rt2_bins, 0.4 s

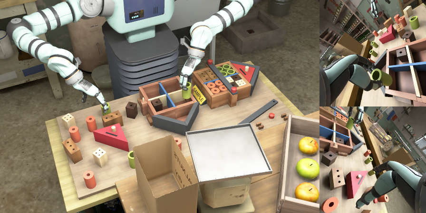R 484 -348 201, 0 0 -100, 77 64 0, 81, tips 13 -10 103, 18 89 104, 3 90 105. L 498 17 178, 1 0 -100, -64 77 -1, 29, tips 13 -17 104, 20 -60 105, 5 -59 105. Base. Camera 1480 -457 1107, -68 25 -69, 38 93 -4

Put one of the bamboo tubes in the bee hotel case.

0 128 128 128 128 128 128 0 128 128 128 128 128 128 128 128 128 122 129 113 128 128 128 208 128 128 128 128 128 128 128 128 128 128 128 128
